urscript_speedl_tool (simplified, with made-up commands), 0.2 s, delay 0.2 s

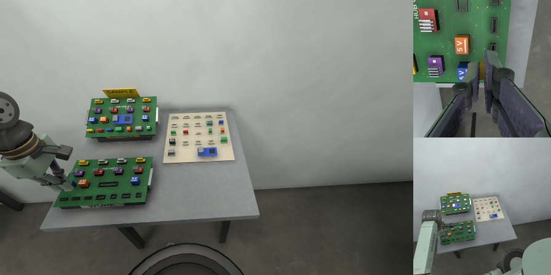R -378 440 253, 1 100 1, 7 1 -100, 4. Base. Camera 529, 0 72 69, 100 0 0

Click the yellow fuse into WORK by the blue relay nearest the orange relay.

speedl(in_tool([-0.014, 0.011, 0.014, 0.00, 0.00, 0.00]), a=5)
rq_move(255)
set_base([0.000, 0.000, 0.00])
